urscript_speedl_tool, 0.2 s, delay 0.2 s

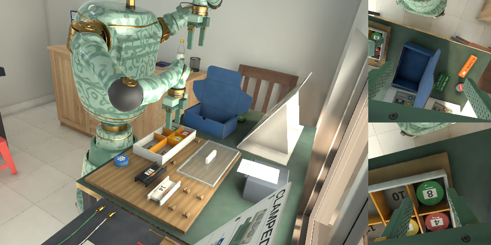R 1 459 927, -1 100 0, 49 0 87, 54. L 68 182 1142, 0 100 0, 43 0 90, 110. Camera 519, 4 44 90, 100 -10 0

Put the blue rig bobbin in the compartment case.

speedl(in_tool([0.017, -0.210, -0.036, 0.00, 0.00, 0.00]), a=5) # right
rq_move(129) # right
speedl(in_tool([0.000, 0.000, 0.000, 0.00, 0.00, 0.00]), a=5) # left
rq_move(0) # left
